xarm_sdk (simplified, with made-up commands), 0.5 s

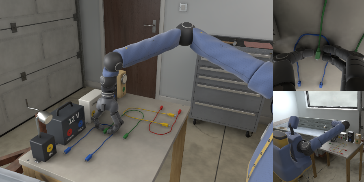R 822 -18 4, -2 14 -99, -99 -11 0, 23, tips 0 -24 158, 15 21 159, -15 21 159. Base. Camera 254 779 667, 41 -81 -42, -89 -46 2
arm.set_servo_cartesian([821.9, -17.8, 3.9, 179.9, 8.4, -83.8])
arm.set_gripper_position(129)
arm.move_thumb(0.0, -24.3, 157.8)
arm.move_index(15.2, 21.4, 158.9)
arm.move_middle(-15.2, 21.2, 159.4)
base.move(0.0, 0.0, 0.0)

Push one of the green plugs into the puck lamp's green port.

arm.set_servo_cartesian([821.9, -17.7, 2.2, 180.0, 8.4, -83.7])
arm.set_gripper_position(74)
arm.move_thumb(0.0, -19.0, 158.6)
arm.move_index(15.2, 17.9, 160.7)
arm.move_middle(-15.2, 16.7, 160.1)
base.move(0.0, -0.1, 0.0)
